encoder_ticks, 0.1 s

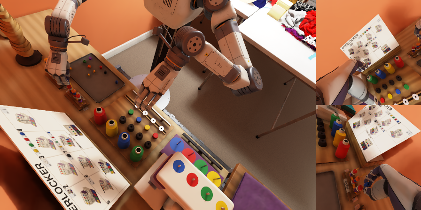R joints 53 27 -60 83 52 -59 7, 630 -68 891, 0 0 -100, 77 64 0, 6, tips 15 37 124, 24 59 125, 6 56 125, -10 42 58, -22 41 52. L joints 43 62 -30 126 55 -90 45, 500 291 1073, 0 0 -100, -100 0 0, 96, tips 15 12 123, 21 -106 124, 4 -106 125, -13 -107 122, -28 -104 102. Torso joints 745. Base. Camera 790 448 1550, -50 -19 -85, -65 73 22
2654,2356,1361,2994,2645,1381,2130,6,15,37,124,24,59,125,6,56,125,-10,42,58,-22,41,52,2541,2749,1712,3479,2670,1020,2558,96,15,12,123,21,-106,124,4,-106,125,-13,-107,122,-28,-104,102,745,0,0,2048

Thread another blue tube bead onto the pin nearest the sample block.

2652,2355,1360,2990,2644,1385,2129,0,16,42,122,23,56,124,6,54,124,-10,43,57,-22,42,52,2542,2749,1712,3479,2670,1020,2558,96,15,12,123,21,-106,124,4,-106,125,-13,-107,122,-28,-104,102,745,0,0,2048
